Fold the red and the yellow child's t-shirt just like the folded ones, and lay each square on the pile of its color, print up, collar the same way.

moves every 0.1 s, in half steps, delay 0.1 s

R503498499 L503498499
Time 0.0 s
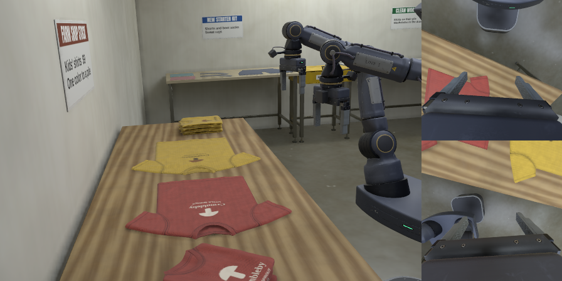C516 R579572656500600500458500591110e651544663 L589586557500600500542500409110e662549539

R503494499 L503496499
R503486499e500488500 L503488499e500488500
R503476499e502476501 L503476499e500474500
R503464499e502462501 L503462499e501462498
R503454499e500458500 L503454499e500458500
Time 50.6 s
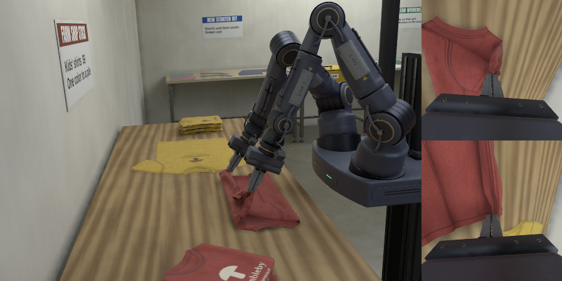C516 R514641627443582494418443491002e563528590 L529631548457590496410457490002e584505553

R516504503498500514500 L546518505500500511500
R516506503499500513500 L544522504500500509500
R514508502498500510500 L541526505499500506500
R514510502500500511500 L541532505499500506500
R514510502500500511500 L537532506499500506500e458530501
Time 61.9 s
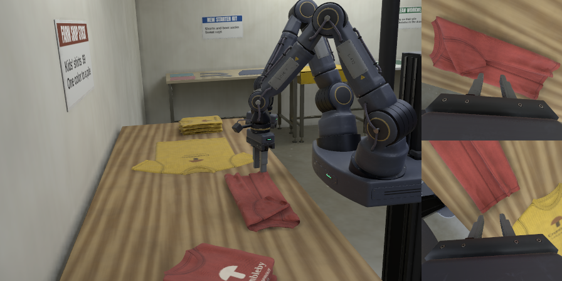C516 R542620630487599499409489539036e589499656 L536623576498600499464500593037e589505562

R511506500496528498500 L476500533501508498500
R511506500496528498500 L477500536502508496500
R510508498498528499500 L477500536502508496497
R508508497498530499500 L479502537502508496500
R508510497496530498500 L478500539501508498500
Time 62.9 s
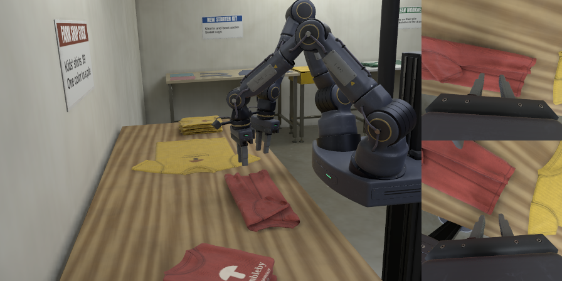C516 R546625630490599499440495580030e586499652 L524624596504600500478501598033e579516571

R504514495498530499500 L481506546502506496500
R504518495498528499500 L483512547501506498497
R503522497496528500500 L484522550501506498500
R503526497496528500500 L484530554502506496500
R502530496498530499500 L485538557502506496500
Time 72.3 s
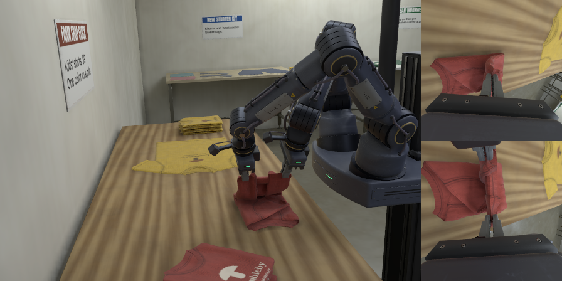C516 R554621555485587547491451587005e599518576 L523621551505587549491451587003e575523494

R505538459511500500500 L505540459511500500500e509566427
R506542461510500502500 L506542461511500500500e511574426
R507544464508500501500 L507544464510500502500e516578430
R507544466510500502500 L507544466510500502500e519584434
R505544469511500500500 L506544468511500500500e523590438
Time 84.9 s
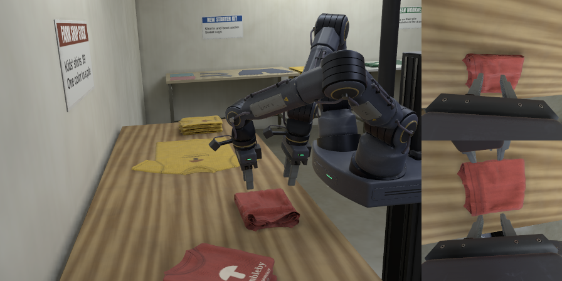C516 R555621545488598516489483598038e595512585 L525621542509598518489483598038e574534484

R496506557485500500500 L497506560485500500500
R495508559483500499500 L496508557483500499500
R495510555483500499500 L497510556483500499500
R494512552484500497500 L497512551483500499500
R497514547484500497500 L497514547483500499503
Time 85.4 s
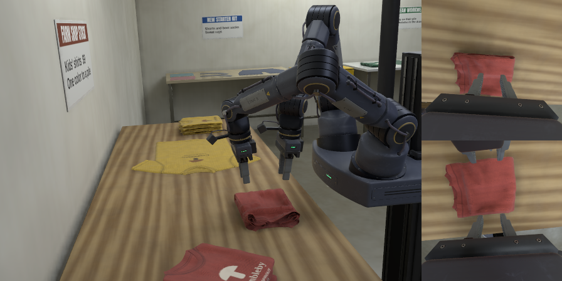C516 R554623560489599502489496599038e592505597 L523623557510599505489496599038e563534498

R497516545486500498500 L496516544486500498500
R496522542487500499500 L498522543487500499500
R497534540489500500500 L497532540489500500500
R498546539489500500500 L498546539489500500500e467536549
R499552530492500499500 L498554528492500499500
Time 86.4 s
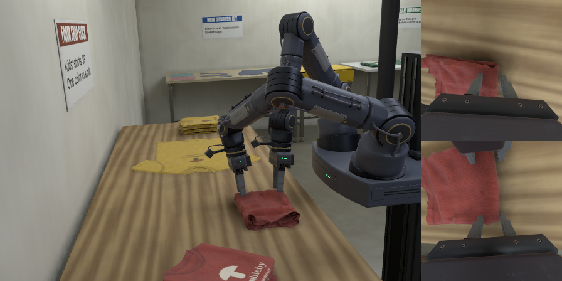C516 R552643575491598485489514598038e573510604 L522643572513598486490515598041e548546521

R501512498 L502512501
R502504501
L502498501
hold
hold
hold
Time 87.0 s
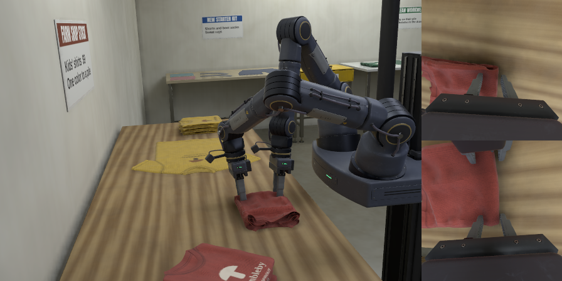C516 R552646575491598485489514598038e570513602 L522646572512598487490515598041e548548522

L501498498
hold
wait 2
L502500501
R502502501 L502504501
R502506501 L502506501
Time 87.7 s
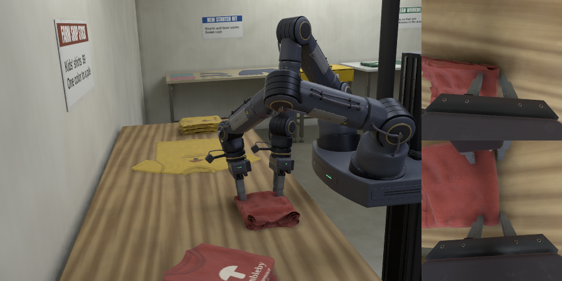C516 R552646575491598485489514598038e570513602 L521646572512598487490515598041e548548521

R502510501 L502508501
R502510501 L502508501
R502510501 L503510499
R503508499 L503508499
L503506499
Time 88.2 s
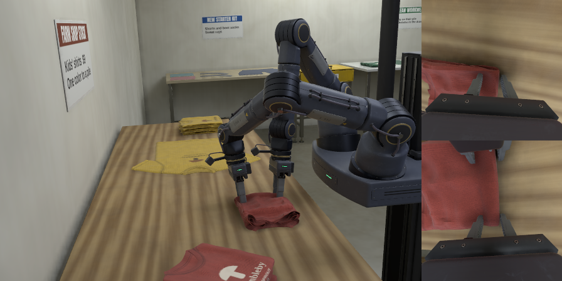C516 R552648575491598485489514598038e569515601 L522648572512598487489515598041e547549522

R502502501
R502502501500500500503
hold
hold
hold
hold
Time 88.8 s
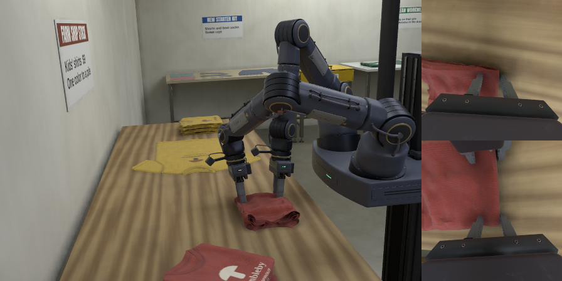C516 R552649575491598484489515598038e569515601 L522648572512598486489515598041e547549522

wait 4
R502502501500500500495 L501504498500500500495
R501502498498500499491 L502504496498500499491
R502502496496500498500 L502504495496500500500
R502502495496500500487 L503504493496500500487
R503504493496500500500 L504504491496500500500
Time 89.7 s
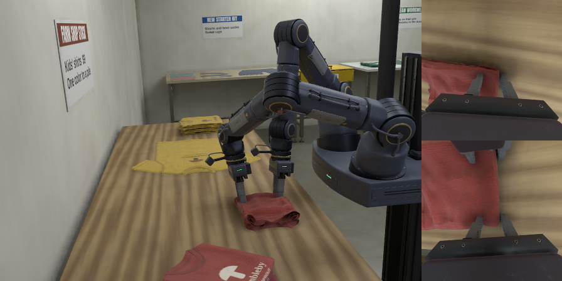C516 R552649575492598483490516598042e568515602 L521648572512598485489516598039e547549523

R503504493496500500492 L502504495496500498495
R502502496494500499500 L502504495494500499500
R502502496494500499495 L502504495494500499495
R502502496494500499500 L503504493494500499500
R504502495492500499495 L503504493494500499495
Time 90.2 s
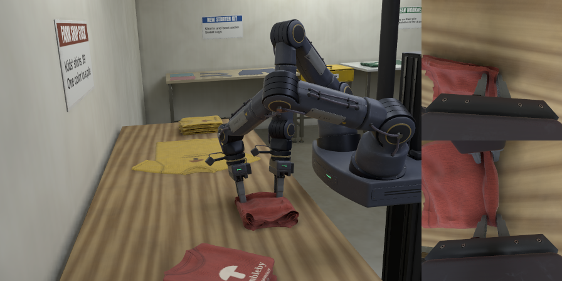C516 R552648573492597478490521597021e565516604 L522648570513597480489521597021e547549525

R502502495492500499500 L503504493492500499500
R502504496490500498495 L503504493489500500495
R502504495487500499500 L503504493487500499500
R503504497487500499500 L502504495487502499500
L502504495490500498500
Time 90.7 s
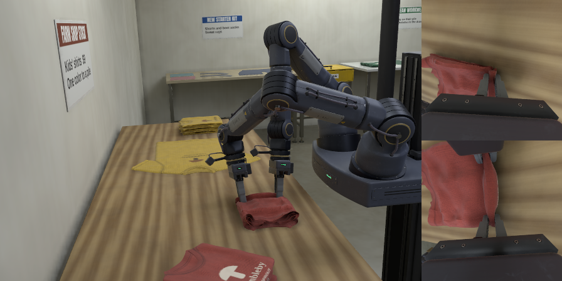C516 R552648572493595470490529595013e560517611 L522648569513595473489529595014e546549528

R503504497
R503504497500500500493 L502506495500500500493
R503504497500500500493 L502506495500500500493
hold
L501506498
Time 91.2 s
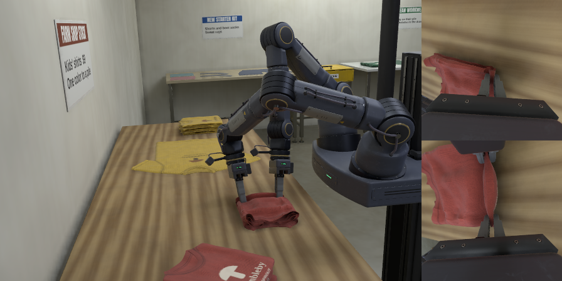C516 R552648572492594467490533594008e558518613 L522648569514594469490533594009e546549531

hold
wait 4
R503498499 L502498496502502501500
R503488497503500499500 L502488495
R505474494504500500500 L502474490504500502500
R504460491506500501500 L503462488506500501500e511478470
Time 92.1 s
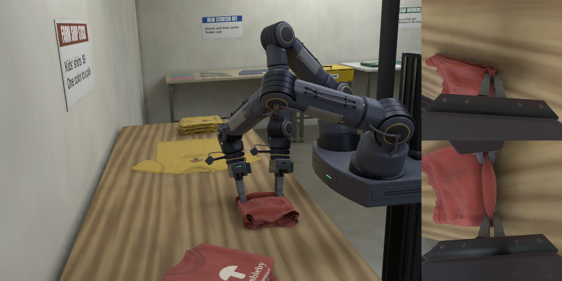C516 R552647571493594467490532594008e559517614 L522647568514594469490533594008e546549530

R504450486506500501500 L504450486506500501500e514472465
R503444484506500501500 L505444485506500501500
R504442482508500501500 L504440482508500501500
R505444480511498500500 L503442479510500502500
R506446476511500500500 L504446476511500500500
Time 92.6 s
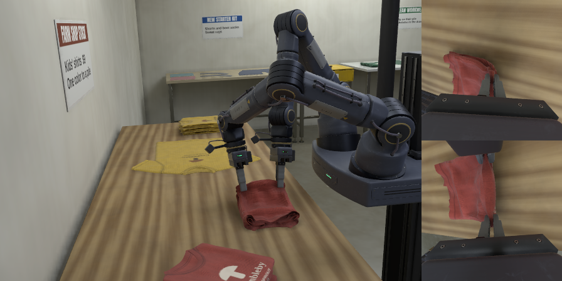C516 R553633568492596473490526596007e575505613 L522633564513596476490526596008e552538519

R505444474511500500500 L503446473511500500500
R504446471510500502500e543482497 L504448471509500500500
R505448469510500502500 L504448471508500501500
R505450469511500500500 L505450469510500502500
R506450468511500500500 L506448468511500500500
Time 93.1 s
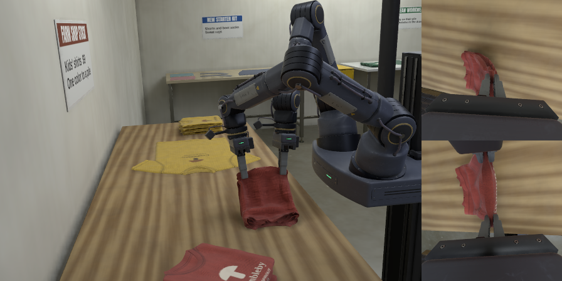C516 R553621561491598481489518598007e584501612 L523621558513598483490518598008e559532510

R507452466511500500500 L507450466511500500500
R507456464510500502500 L507454466511500500500
R508456462510500502500 L506454463511500500500
R509454460511500500500 L506456461511498500500
R506454461511500500500 L506456463510498502500
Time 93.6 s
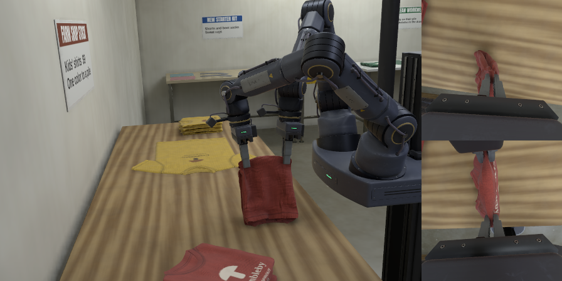C516 R555609552490599491489508599007e592500608 L524609548512599493490508599008e569525500

R505454465513500501500 L506454463510500502500
R502454470512498503500 L503452464511498500500e538490469
R500450471510494502500 L499450462511496500500
R496450474508492501500 L498450466510494502500
R494450475508492501500 L494448469510492502500
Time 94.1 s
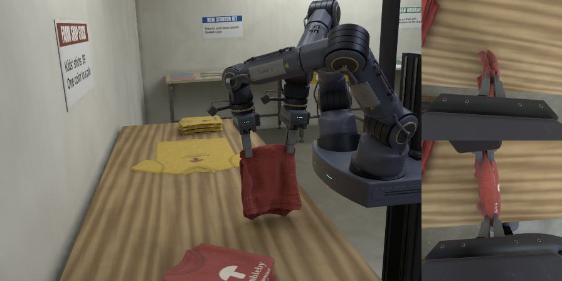C516 R555597542489599501488498599007e595501603 L525597538511599503488498599008e580521492

R488452482510490502500 L491450472508488501500
R482456487510486502500 L482454477508486501500
R466460498510480502500 L471460482510480502500
R456462506510474502500 L462464483510474502500
R446468513510472502500 L456468480508470501500
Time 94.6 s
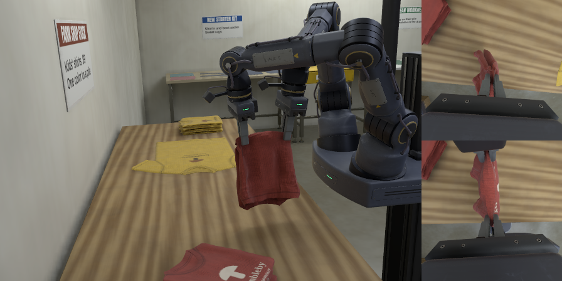C516 R550585538487599508476489597007e593503599 L521585531508599513477489597008e586518489

R441474515507470503500 L454472481507470503500
R440480517507472503500 L453480483506472505500
R442484516506474505500 L454484486506474505500
R443488514506474505500 L457488489506474505500
R441490515506474505500 L456490491506474505500
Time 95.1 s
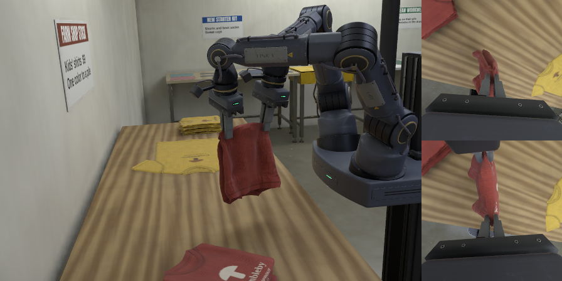C516 R535579541482598511454482587007e587505600 L508579526501598521454482587008e583520489

R441492515506476505500 L455492493506476505500
R441492515506476505500 L454492495506476505500
R439492514508476506500 L453492497506476507500
R440494512506476507500 L455494497506476507500
R440496511506478507500 L457496494506478507500
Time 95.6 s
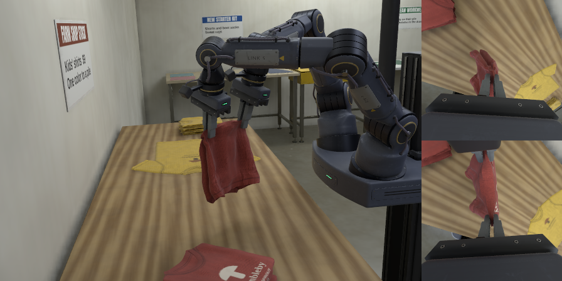C516 R518577544475596513435473571007e579510599 L495577524490596526436474572008e577524491

R438496512506480507500 L454496495506478507500
R440496511506482507500 L456496496506480507500
R439496510506480507500 L456496496506480507500
R441496509503480508500 L456496496506482507500
R439498508503480508500 L454496495505482509500
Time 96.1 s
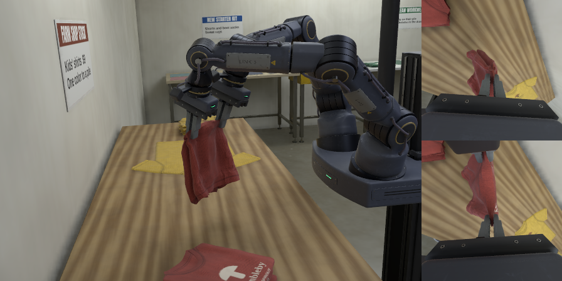C516 R501576546467594512425467557007e572514598 L483576521480594529425467557008e571528493

R438496505504482506500 L453496497503482508500
R439496503506484507500 L454496495504482506500
R446498502504488506500 L456498496502486505500
R453498501502492505500 L463498494502490505500
R467498501501494503500 L473498497501494503500
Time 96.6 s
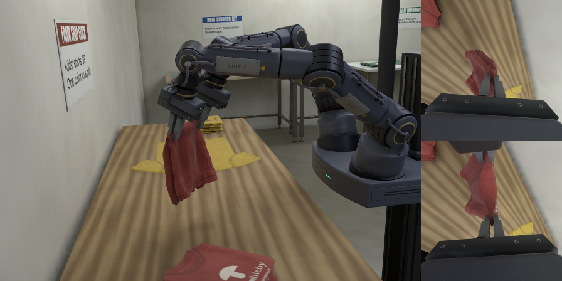C516 R487576546461592510420461546007e566520596 L472576520472592528420461546008e566531496

R476498500501494503500 L481498498501496503500
L491498500
hold
R504498502499500502500 L501498503500498500500
hold
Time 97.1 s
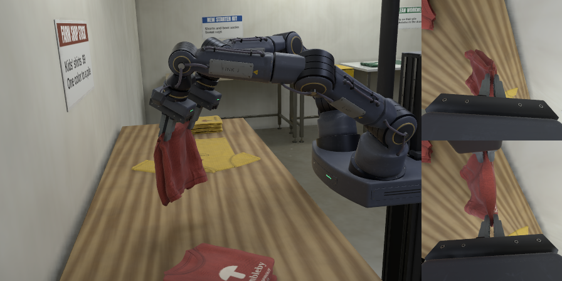C516 R481576546460591510419460542007e562525595 L467576519469591528419459543008e563534499

hold
L504498502
hold
hold
hold
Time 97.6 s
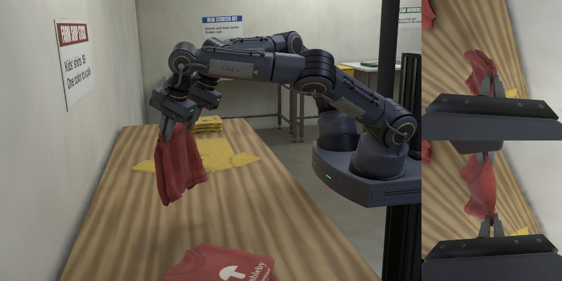C516 R481576546459591510419459543007e562524595 L467576519469591528419460542008e563534499

hold
hold
hold
hold
hold
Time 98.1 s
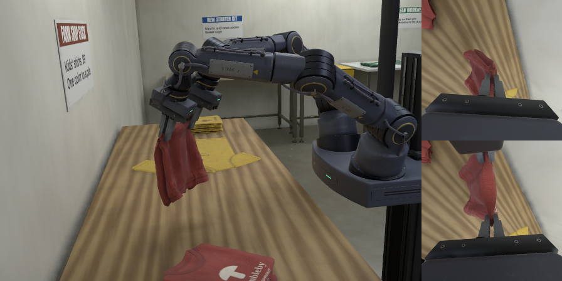C516 R481576546459591510419459543007e562524595 L467576519469591528419459542008e563534499

hold
hold
hold
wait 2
B500501500
B500508500
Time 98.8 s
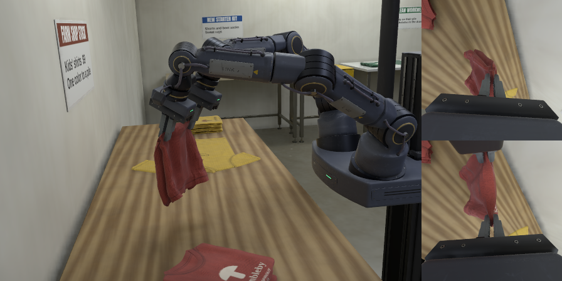C516 R481576546459591510419459543007e562524595 L467576519469591528419460542008e563534499

B501519500
R503498499 B501533499
B501545499
B501556499
B502562500
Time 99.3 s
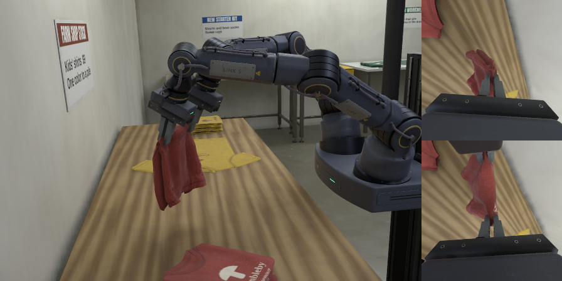C516 R482576535459591509419460543007e563524583 L467576508469591528419460543008e563534487

B502566500
B502567500
B502563499
B502558499
B501551499
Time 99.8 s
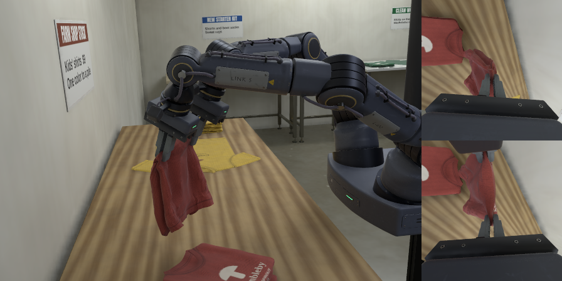C516 R485576501459591510419459543007e566524550 L470576474469591528419459543008e566534454

B501542500
B501530500
B500515500
hold
hold
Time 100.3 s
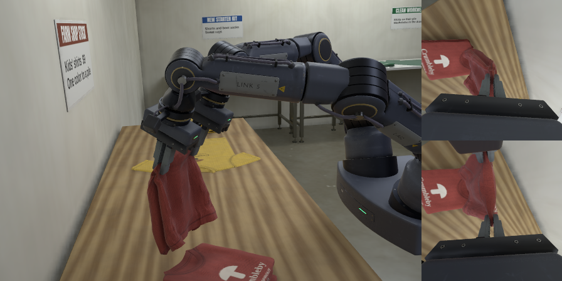C516 R486576482459591510419459543007e568524531 L471576455469591529419459543008e567534435

hold
hold
hold
hold
hold
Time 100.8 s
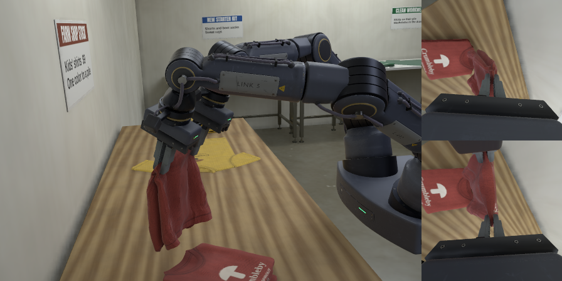C516 R486576483459591510419459543007e568524531 L472576456469591528419459543008e567534435

hold
hold
hold
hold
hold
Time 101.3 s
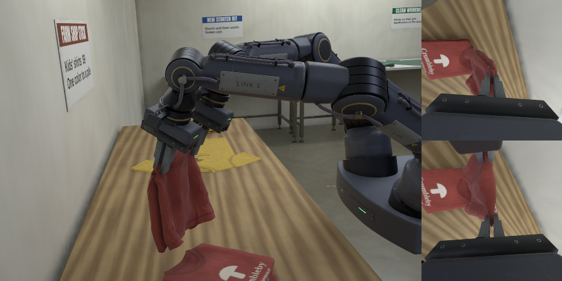C516 R486576483459591510419459543007e568524531 L472576456469591528419459543008e567534435

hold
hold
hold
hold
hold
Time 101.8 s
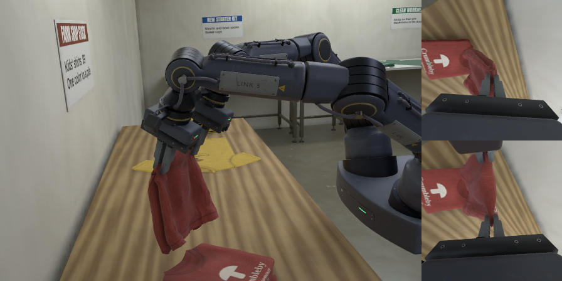C516 R486576483459591510419459543007e568524531 L472576456469591528419460543008e567534435

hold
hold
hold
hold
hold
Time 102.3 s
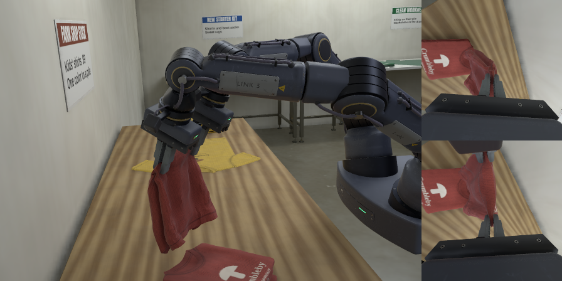C516 R486576483459591510419459543007e568524531 L472576456469591528419460543008e567534435

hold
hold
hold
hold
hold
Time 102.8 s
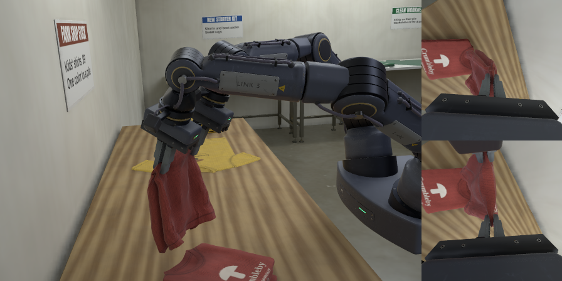C516 R486576483459591510419459543007e568524531 L472576456469591528419460543008e567534435

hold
R495500502501500503500 L495500502501500503500
R486502502504498506500 L487502501504498506500
R475508502506498511500 L478508501506498511500
R469512501507498514500 L472512498507498514500
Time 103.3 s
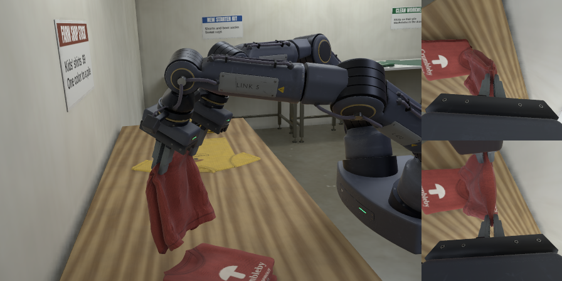C516 R485577483458590511420457542007e567526530 L470577456468590529420458542008e567535435

R469518501508496517500 L471518500508496517500
R472524503509496519500 L473522501509496519500
R480532506511498520500 L480530506510498522500
R488536508509500519500 L488536508509498519500
R495536506506500516500 L495536506508500517500
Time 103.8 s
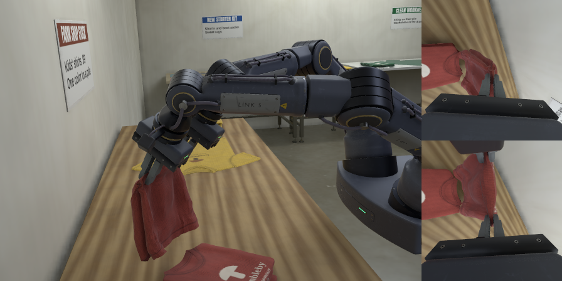C516 R477582483445582516426443537007e567528527 L463582456454582535426443537008e568538430

R500532504505500513500 L501532503507500514500
R515526496505500509500 L516526494505500509500
R532522488504500506500 L532522488502500505500
R542518484502500505500 L540518483502500505500
R542514484502500505500 L542514484502500505500
